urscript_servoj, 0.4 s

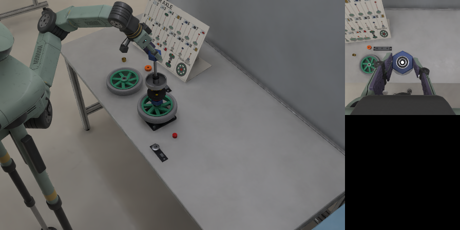R joints -36 109 57 110 87 99 119, 682 -191 381, 47 -15 -87, -31 -95 0, 49. Torso joints 606. Base. Camera -209 -959 1334, 53 40 -75, 60 -80 0
servoj([-0.6201, 1.9037, 0.9888, 1.9165, 1.5107, 1.7299, 2.0848])
rq_move(151)
set_torso([0.606])
set_base([0.000, 0.000, 0.0000])

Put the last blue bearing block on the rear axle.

servoj([-0.6432, 1.8492, 1.0485, 2.0045, 1.5625, 1.6799, 2.0447])
rq_move(170)
